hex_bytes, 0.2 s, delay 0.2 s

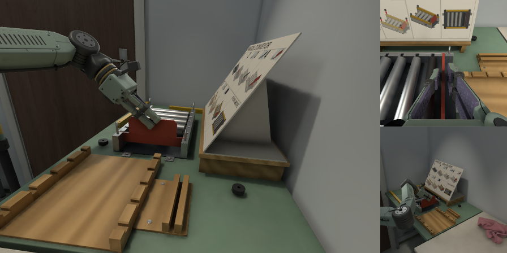R -94 172 494, 74 67 -5, -8 1 -100, 17. Base. Camera 268, 3 36 93, 100 -7 0

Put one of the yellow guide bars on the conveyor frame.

87972E70289176171EDCD800800800
